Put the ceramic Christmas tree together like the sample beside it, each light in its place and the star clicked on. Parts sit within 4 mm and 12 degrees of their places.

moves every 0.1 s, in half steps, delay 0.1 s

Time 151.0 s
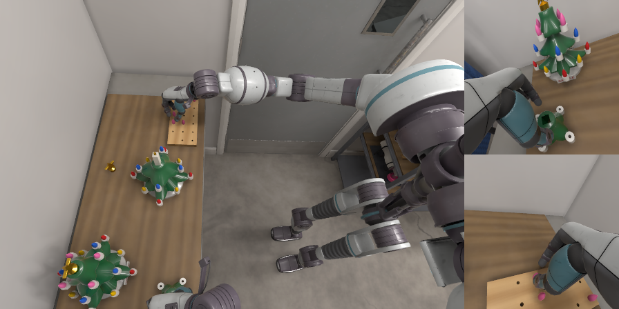C562 R459727407488598483419500558008t521538653i523578656m509554593e592707439 L473722241496599513596500529035t521480653i521403655m508446593e574638157

L500526500
L500514500
hold
hold
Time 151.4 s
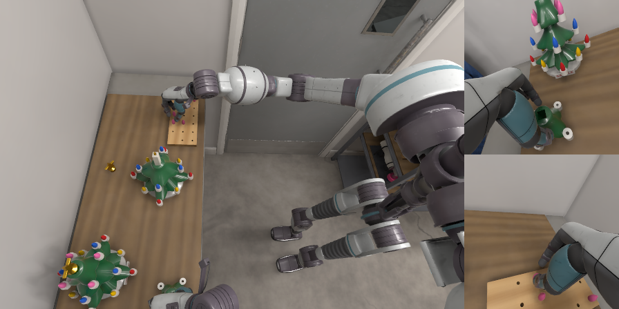C562 R459727407488598483419500558008t521538653i523578656m509554593e592707439 L473728241496599513596500529035t521480653i521403655m508446593e574641158

Lt500498500i500503500
Lt500495500i501506500
hold
Lt500496500i501506500
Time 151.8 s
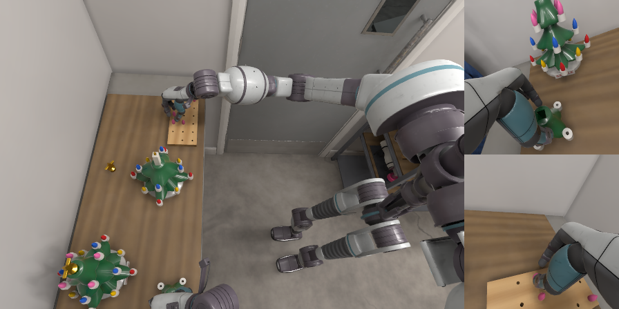C562 R459727407488598483419500558008t521538653i523578656m509554593e592707439 L473728241496599513596500529031t522477653i522407655m508446593e574641158

Lt500496500i501506500
Li500506500
Lt500496500i500501500
Lt500498499i500504499
Lt500491498i501511497m500500497
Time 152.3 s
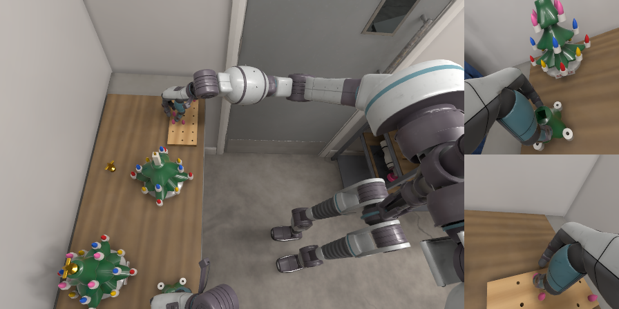C562 R459727407488598483419500558008t521538653i523578656m509554593e592707439 L473728241496599513596500529024t522473653i522412655m508446593e574641158

Lt501484497i502518496m500501496
L500494500t501481496i502519495
L500470500i503518496m500500496e498480498
L500440502m500500496
L500410504m500500496
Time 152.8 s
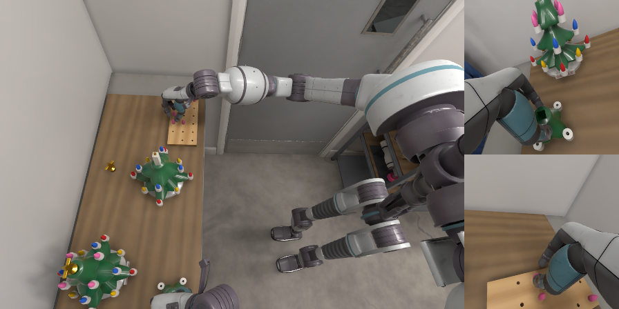C562 R459727407488598483419500558008t521538653i523578656m509554593e592707439 L473726241496599513596500529022t521473653i522414654m508447588e574640158

L503396508500502500500m501500496e507454492
L505390510e504448494
L505388514500504498500t502482496m500500496e502448496
L505392518500504498500e498452498
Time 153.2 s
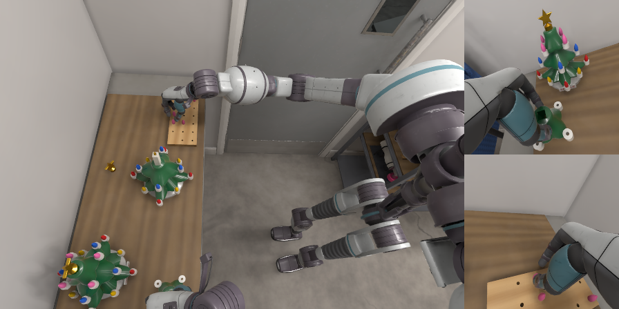C562 R459727407488598482419500558008t521538653i523578656m509554593e592707439 L473708242495599513596501528022t521472653i523414654m509446584e576630156

L507390522m500499497e496452502
L508390527498504500500e494454506
L508388531e489452509
L510396535500502498500m500499499e485454515
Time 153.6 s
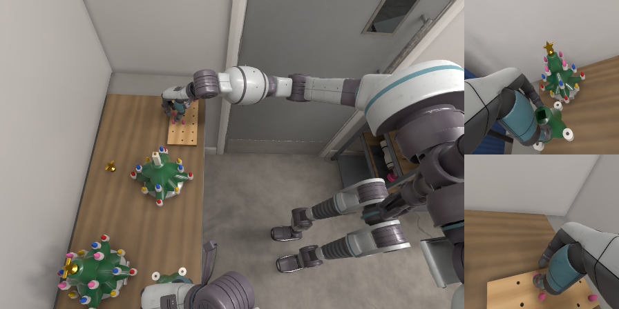C562 R459727407488598483419500558008t521538653i523578656m509554593e592707439 L474685246496599513596501527022t521472653i523414655m509446580e575620156

L507396539500502498500e483454517
L507394545500504500500e478448523
L509402549e474452526
L508402555500502498500e470452532
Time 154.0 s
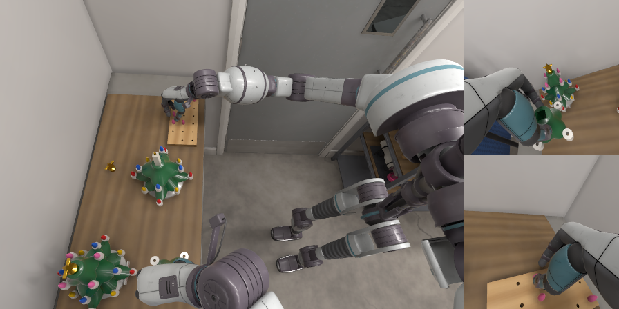C562 R459727407488598483419500558008t521538653i523578656m509554593e592707439 L476659255496599513597501524023t521472653i523414655m509445579e572610160

L506400561500504500500e469446538
L506412565e465450544
L505414571500502500500e463450548
L501416576500502500500e458450555
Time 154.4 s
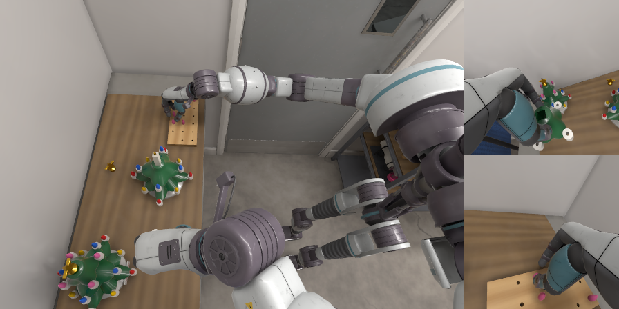C562 R459727407488598483419500558008t521538653i523578656m509554593e592707438 L478639267497599513598500522023t521472653i523414655m509445579e565599167

L497422580500504500500e458450561
L494430588e455454569
L492438594500502500500e455456575
L485454599500504500500e452462583
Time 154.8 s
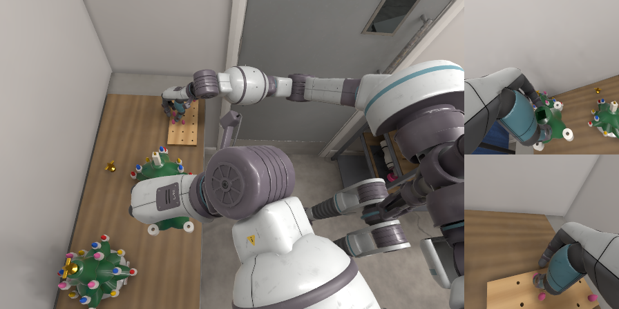C562 R459727407488598483419500558008t521538653i523578656m509554593e592707439 L477622285497599514598500520023t521472653i523414655m509445579e556589180

L477466603e452468589
L469486604500502500500e452480591
L465502604500502500500e454490591
L461526600502504502500e454504589
